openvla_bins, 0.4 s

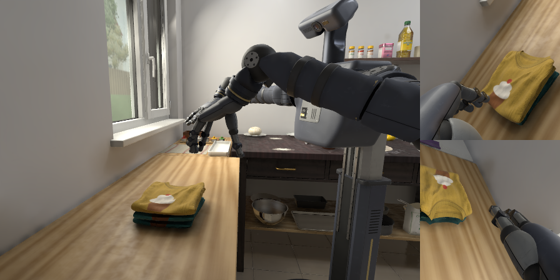R -1 -52 1020, -8 99 12, -79 1 -61, 28, tips 56 104 74, 27 143 97, 4 151 106, -18 145 97, -40 123 86. L 20 25 581, 0 99 17, 84 9 -53, 96, tips 15 12 123, 21 -105 124, 5 -107 126, -12 -107 122, -28 -105 102. Base. Camera 1206, 0 -99 -17

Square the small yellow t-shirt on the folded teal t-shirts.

done
